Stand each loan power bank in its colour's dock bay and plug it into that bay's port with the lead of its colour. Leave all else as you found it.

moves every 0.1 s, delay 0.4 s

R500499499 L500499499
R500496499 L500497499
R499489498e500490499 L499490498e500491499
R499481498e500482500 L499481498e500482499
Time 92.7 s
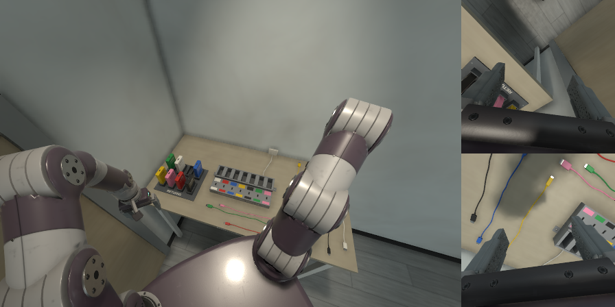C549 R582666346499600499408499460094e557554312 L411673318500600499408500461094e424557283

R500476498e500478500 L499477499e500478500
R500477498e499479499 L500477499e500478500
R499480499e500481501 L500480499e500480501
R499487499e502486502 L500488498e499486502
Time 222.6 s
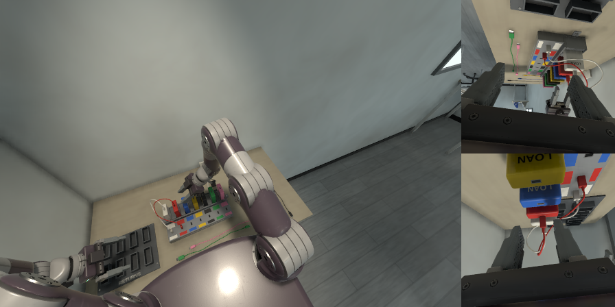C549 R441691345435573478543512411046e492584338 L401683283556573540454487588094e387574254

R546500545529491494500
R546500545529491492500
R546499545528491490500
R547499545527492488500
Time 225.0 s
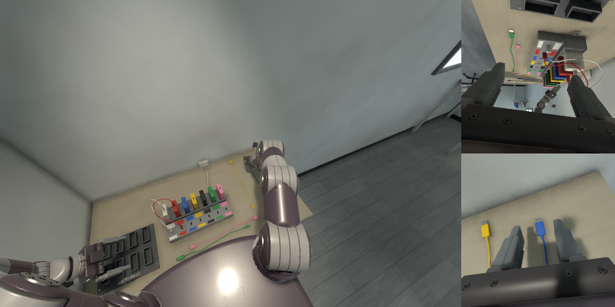C549 R526718428483571568597500524046e534618352 L401683283555573540454487588094e386574254

R499515508501494501500
R499519507500495501500
R499517505500496500500
R500512501
R501507499
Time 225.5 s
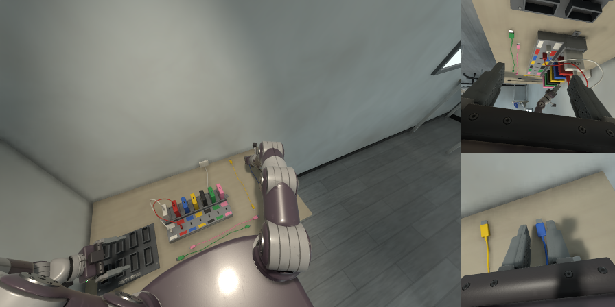C549 R526720429480570568596500527025e535621352 L401683283555573540454487588094e386574254

hold
hold
hold
R500501499500500500475
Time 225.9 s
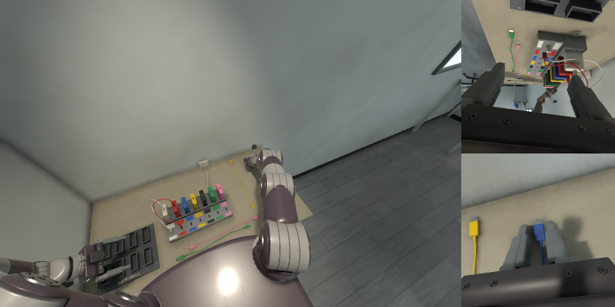C549 R525728432476571567594501533025e536631351 L401683283555573540454487588094e386574253

hold
hold
hold
hold
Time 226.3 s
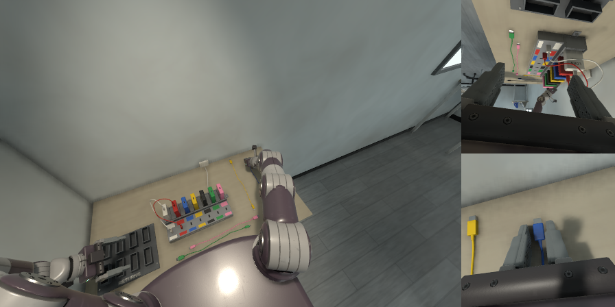C549 R526728432476570567594500533025e536632351 L401683283555573540454487588094e386574254

hold
R500494498500500501500
R500485497499501502500
R499472491498502505500
R498464481497502509500
R498458469493504515500
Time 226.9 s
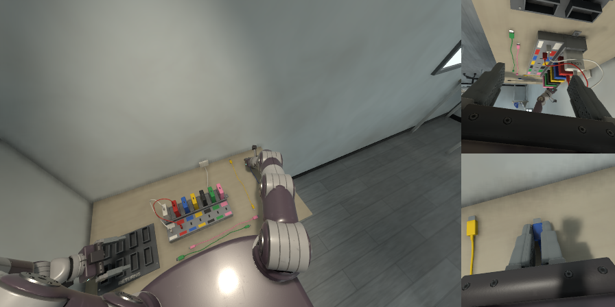C549 R526728432476570567594500533015e536633351 L400683283555573540454487588094e386574254

R497457460490506520500
R495457455487506523500
R494457452484505525500
R495457451481505525500
